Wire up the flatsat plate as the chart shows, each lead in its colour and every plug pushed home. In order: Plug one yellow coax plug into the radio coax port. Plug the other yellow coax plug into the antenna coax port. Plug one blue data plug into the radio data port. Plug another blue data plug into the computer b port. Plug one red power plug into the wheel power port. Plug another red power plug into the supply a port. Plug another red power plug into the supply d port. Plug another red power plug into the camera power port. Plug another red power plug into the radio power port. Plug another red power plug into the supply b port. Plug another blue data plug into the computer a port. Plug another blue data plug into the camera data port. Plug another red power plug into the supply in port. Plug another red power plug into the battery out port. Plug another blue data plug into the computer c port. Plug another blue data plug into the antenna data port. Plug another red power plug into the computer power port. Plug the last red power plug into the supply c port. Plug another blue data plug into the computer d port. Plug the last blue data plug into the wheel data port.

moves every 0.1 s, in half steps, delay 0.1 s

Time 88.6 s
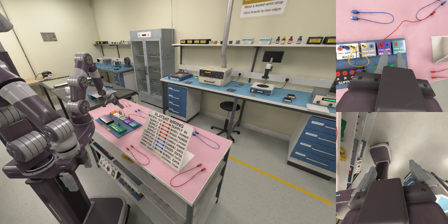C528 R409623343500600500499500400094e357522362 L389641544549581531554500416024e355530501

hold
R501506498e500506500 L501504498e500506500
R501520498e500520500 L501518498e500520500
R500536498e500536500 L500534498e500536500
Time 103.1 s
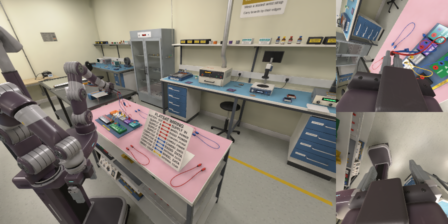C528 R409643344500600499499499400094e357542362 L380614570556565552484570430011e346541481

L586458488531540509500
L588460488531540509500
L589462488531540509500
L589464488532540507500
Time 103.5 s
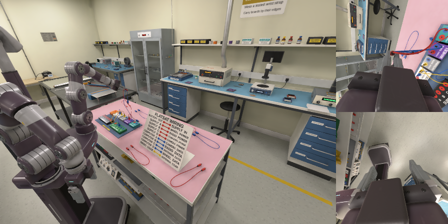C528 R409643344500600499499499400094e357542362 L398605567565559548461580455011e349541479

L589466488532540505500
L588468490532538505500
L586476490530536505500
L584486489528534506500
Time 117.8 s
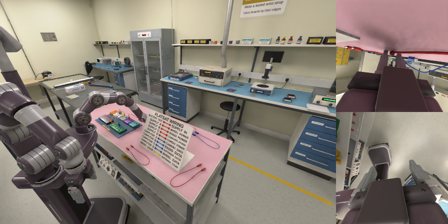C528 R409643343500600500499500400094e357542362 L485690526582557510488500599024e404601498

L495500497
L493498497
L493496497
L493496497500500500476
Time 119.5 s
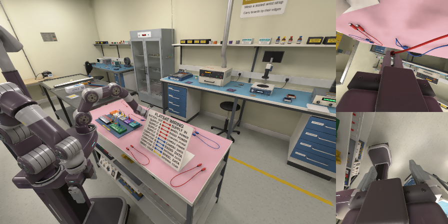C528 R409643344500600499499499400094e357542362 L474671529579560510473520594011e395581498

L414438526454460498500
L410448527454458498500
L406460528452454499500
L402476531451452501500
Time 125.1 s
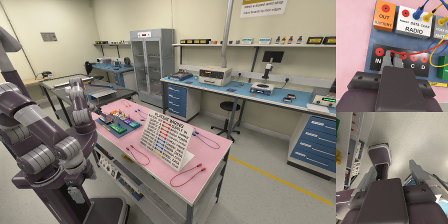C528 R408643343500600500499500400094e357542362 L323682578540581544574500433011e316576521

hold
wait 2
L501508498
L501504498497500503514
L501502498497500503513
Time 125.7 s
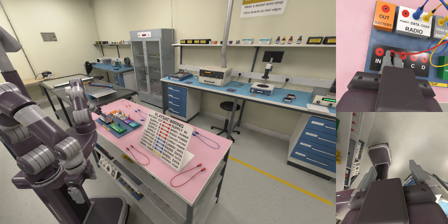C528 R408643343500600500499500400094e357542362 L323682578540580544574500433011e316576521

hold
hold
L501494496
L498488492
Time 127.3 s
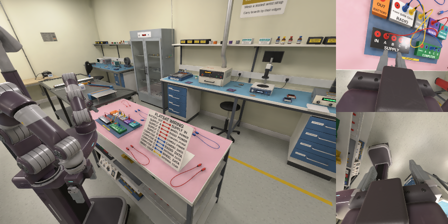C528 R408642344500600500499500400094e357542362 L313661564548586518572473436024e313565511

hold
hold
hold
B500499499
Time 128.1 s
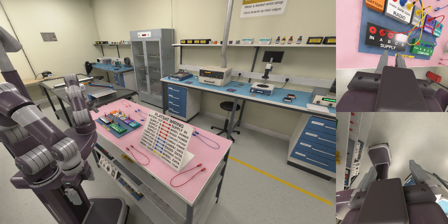C528 R405643340500600499497499400094e353542359 L316662562550586509570466438024e313567511

B459463451
B455459445
B453459443
L501500502 B455461445
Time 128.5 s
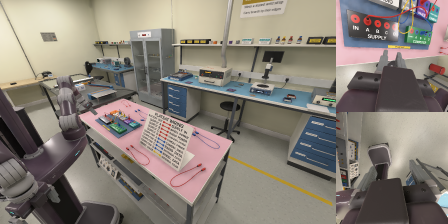C528 R376643315500600500483500401094e329542342 L318661547551586503561466428024e309567498

B460464451
B467470459
B476478470
B486487482
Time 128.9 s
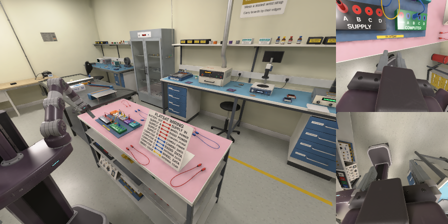C528 R343642295501600500469500405094e300542329 L320661533552586495550466420024e304567486

hold
hold
hold
hold
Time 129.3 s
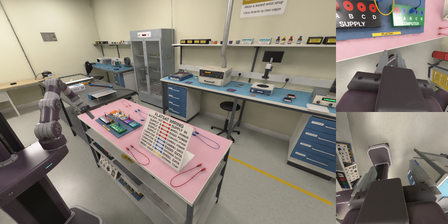C528 R336643292500600500466500406094e294542326 L321661531551586494547466419024e303567483

hold
hold
hold
hold
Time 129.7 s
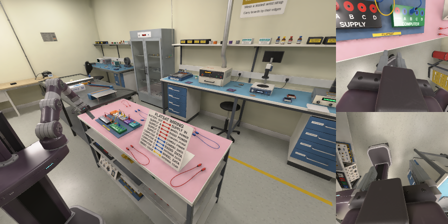C528 R336642292500600499466499406094e294542326 L321661531551586494547466419024e303567483

L514496500497490492527
L529492501494480483500
L549486502485462469500
L569482504478448455500
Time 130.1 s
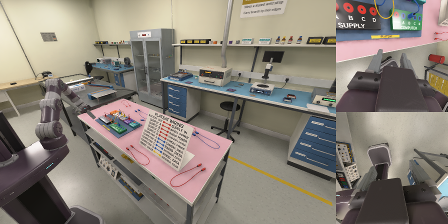C528 R337642292500600499466499406094e294542326 L324660531556582495551461423051e303568484

L578480507471440447500
L582478509466436443500
L583478511463438445500
L579480509462440448500
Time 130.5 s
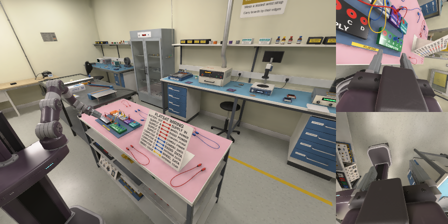C528 R336642292500600499466499406094e294542326 L340657533581558510556429457051e302570485

L575482506463442453500
L572484501460444457500
L568488487458448460500
L563492476457450466500
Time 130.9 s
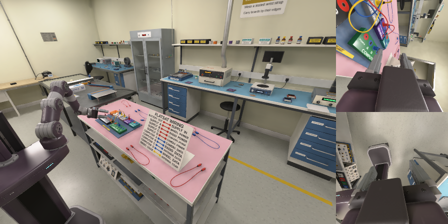C528 R336642292500600499466499406094e294542326 L356654535588534533535407502051e308572487

L558496465458452472500
L557498459462454477500
L555500456468460483500
L555500456474464488500
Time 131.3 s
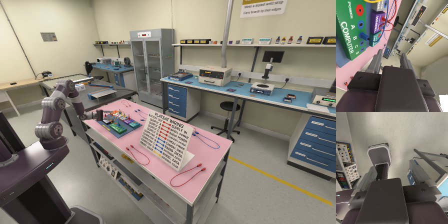C528 R337643292500600499466499406094e294542326 L369653529579529554507408539051e322569484

L555500456481468493500
L555500456487470494500
L553500457490472495500
L554498458494474494500
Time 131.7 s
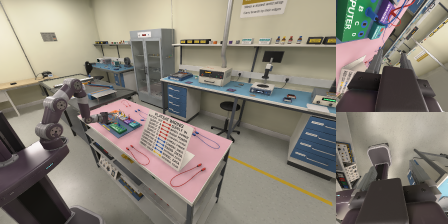C528 R337643292500600499466499406094e294542326 L381653519567533567489416552051e340566476

L554498458501476494500
L553498457504476495500
L554496458506476491500
L556494457509476487500
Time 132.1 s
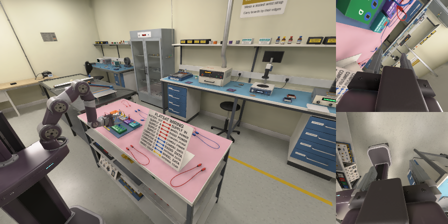C528 R337643292500600499466499406094e294542326 L393653510555531577476417551051e359567463

L554492458513474482500
L554492458515472479500
L554490458516468473500
L551490458513466465500
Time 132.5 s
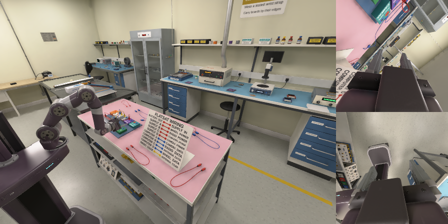C528 R337643292500600499466499406094e294542326 L405652501543519588457418539051e376573447

L542496454513462456500
L534502452511456450500
L522512446504452447500
L511524439498450449500
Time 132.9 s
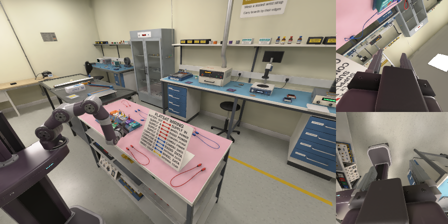C528 R337643292500600499466499406094e294542326 L415652491519501598426434515051e387585431

L501532435492448446500
L496536434487444442500
L495540432481438441500
L498544430477434441500
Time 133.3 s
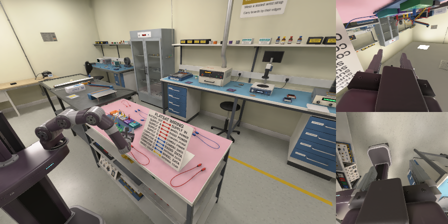C528 R337643292500600499466499406094e294542326 L417658477482507598406469485051e393596420

L500546429471432443500
L500546429467432448500
L497548440467440459500
L496548457473454472500
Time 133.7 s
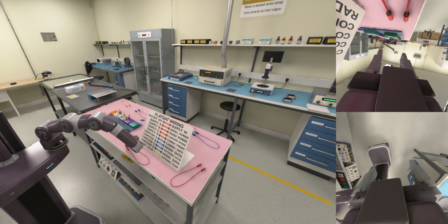C528 R337643292500600499466499406094e294542326 L417669461448540575418499443051e395602419

L493542481482472483500
L489532498490486492500
L490518504
L495508503
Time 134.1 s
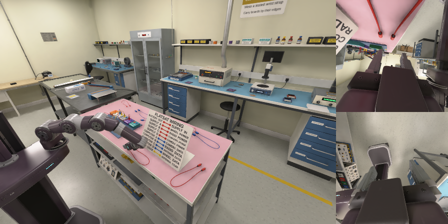C528 R337643292500600499466499406094e294542326 L417678455439557555433500426051e396606422

L497502502
hold
hold
hold
hold
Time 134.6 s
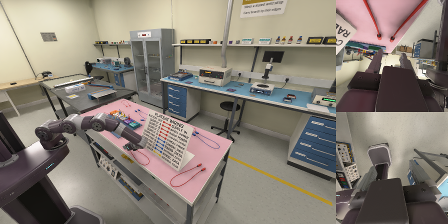C528 R337643292500600499466499406094e294542326 L416679456439557555433500426051e396606423

L497498502
L495498503
hold
L496498500
hold
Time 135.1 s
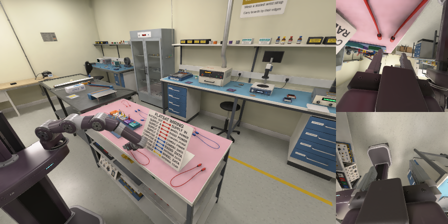C528 R337643292500600499466499406094e294542326 L416679456439557555433500426051e396606423

hold
L494510506500502500473
L489522512500504500500
L486534516500506500500
L486540516499506498500
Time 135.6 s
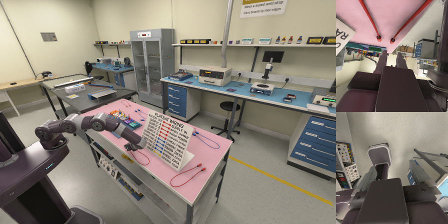C528 R337643292500600499466499406094e294542326 L415682457440557556432500427024e396607424

L489538512499504498500
L494528506
L498516501
L497510499
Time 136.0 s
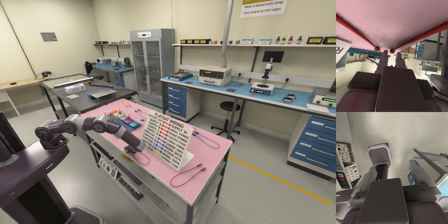C528 R337643292500600499466499406094e294542326 L413690460441557557430500428024e396611425

hold
hold
hold
L497500499
L498498501498500501475
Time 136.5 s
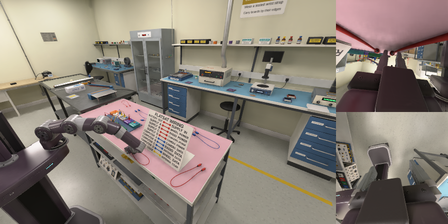C528 R337643292500600499466500406094e294542326 L413690460442557558430500429024e396612425

hold
L497498499
hold
L497496499
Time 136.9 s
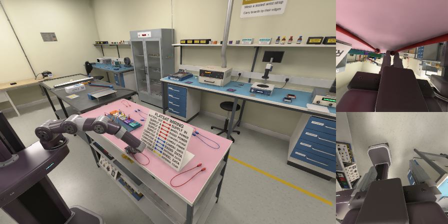C528 R337643292500600499466499406094e294542326 L413690460441557557430500429011e396612425

L497486499
L498474501502502499500
L498456504503506501500
L499440513503512505500
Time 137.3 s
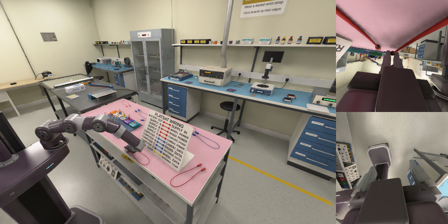C528 R337643292500600499466499406094e294542326 L413687460442557558429500429011e396609425

L501434531509530513500
L503436553517548523500
L504440569519564533500
L505444575519572540500
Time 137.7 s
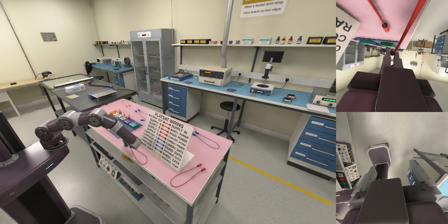C528 R337643292500600499466499406094e294542326 L414674469454546576414495450011e394599423

L508446576516574544500
L508448576512570545500
L509450573507566545500
L506454569504562543500
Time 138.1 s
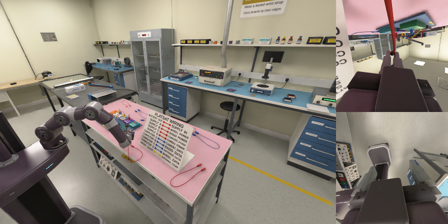C528 R337643292500600499466500406094e294542326 L416663485488527595405468497011e390589426

L504458569501558539500
L500462567501554535500
L487472565498548534500
L474482564497544535500
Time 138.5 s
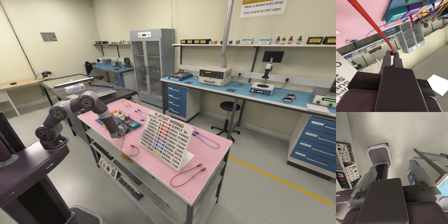C528 R337643292500600500466500406094e294542326 L416654500520527594424443532011e381577436

L463492561497542535500
Re500502500 L456500561498540534500e444466572
L452502562499538532500e441474571
L452502562499536529500e436478567
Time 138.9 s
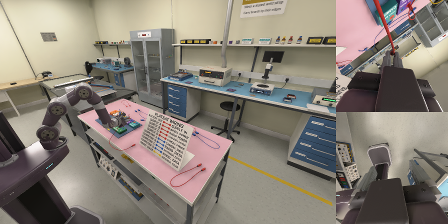C528 R337643292500600500466500406094e294542326 L409653513539536585454427551011e370568451

L451502560501536528500e433484562
L452500559504536526500e431490559
L452500559509536525500e433496555
L451498560513538527500e434500552
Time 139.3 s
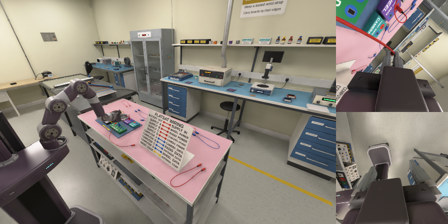C528 R337643292500600500466500406094e294542326 L399654527551543574484419557011e356565464

L451498560517540530500e436502548
L452498559519540530500e439506546
L453498561526542533500
L452498559528544537500
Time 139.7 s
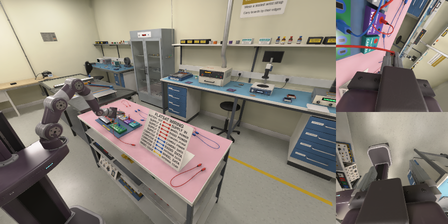C528 R337642292500600499466500406094e294542326 L389654540561546564519413545011e342565475

L451500560533546541500
L449500558536546546500
L444504550537548550500
L439506539537548555500
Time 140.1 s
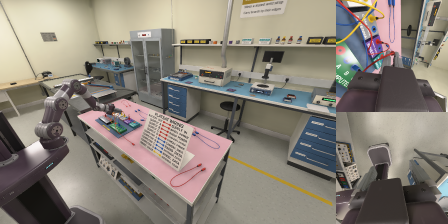C528 R337642292500600499466500406094e294542326 L378655553566552555556418510011e332568482

L431510525534548557500
L422516512530548559500
L417520503528548563500
L416520502526548564500
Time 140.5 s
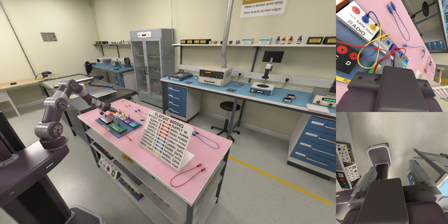C528 R337643292500600499466499406094e294542326 L362658559559566546581451467011e324569485

L419524500524546560500
L429530500521542555500
L451540498513530539500
L472550497508516523500
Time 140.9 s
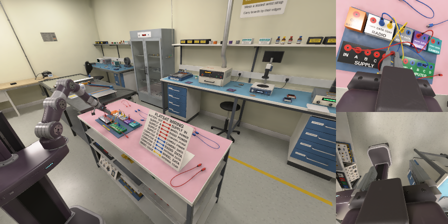C528 R336642292500600499466499406094e294542326 L346664560542580543577494436011e320569486

L488546496504508510500
L498534497502502503500
L502520496
L502508496
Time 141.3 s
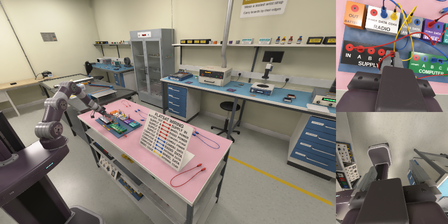C528 R337642292500600499466499406094e294542326 L343673560538582543574501432011e319574489

hold
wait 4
L502498496
hold
L502498496
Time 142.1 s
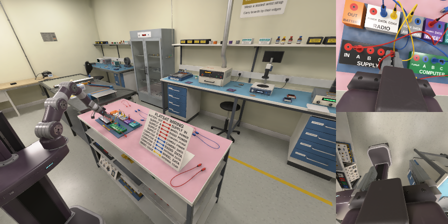C528 R337642292500600499466499406094e294542326 L343674559538582543574501433011e320575489

hold
hold
L500506500
L500516500
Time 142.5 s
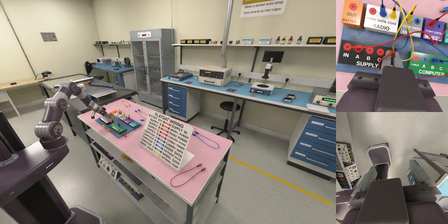C528 R337643292500600499466499406094e294542326 L344674559538582543574501432011e320575489

L500518500
L499514498
L501510497
L501508497
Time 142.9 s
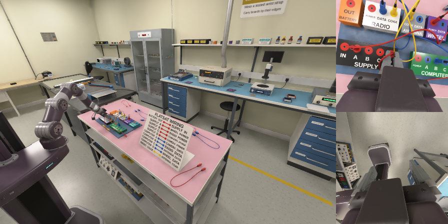C528 R337642292500600499466499406094e294542326 L344678560539582543574501432011e320577491

L501508497
L501510497
L501508497
hold
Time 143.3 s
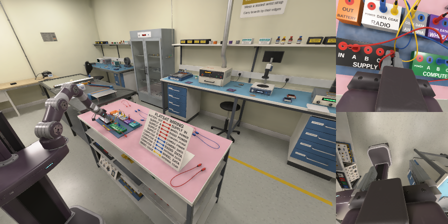C528 R336643292500600499466499406094e294542326 L344680560539582543574501433011e320579491

hold
L501504497
L501508497
L501512497
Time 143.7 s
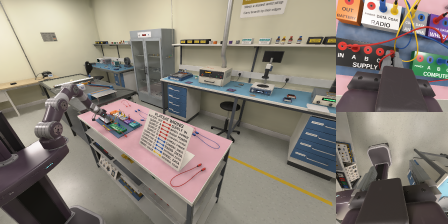C528 R336643292500600499466499406094e294542326 L344680560539581543574501432011e320579491

L501516497
L501520497
hold
L501512497
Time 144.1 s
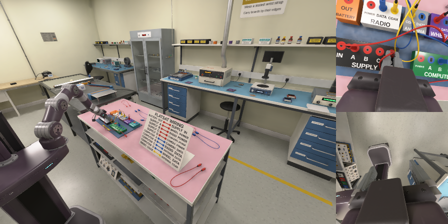C528 R336643292500600499466500406094e294542326 L344681560539581544574501432011e320580492

hold
hold
hold
hold
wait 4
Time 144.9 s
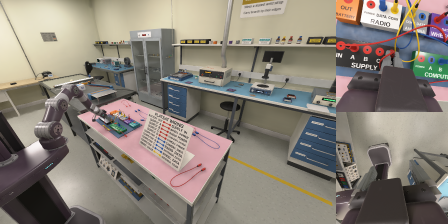C528 R336643292500600499466500406094e294542326 L344681560539581544574501432011e320581492

hold
hold
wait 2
L501506497
L501502497497500502514
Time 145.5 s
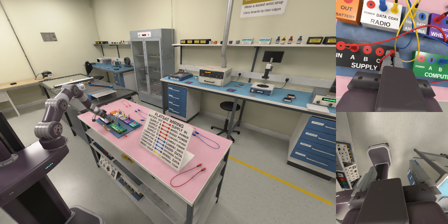C528 R336643292500600499466500406094e294542326 L344681560539581544574501432011e320581492

L501500497497500502513
hold
hold
L498494497
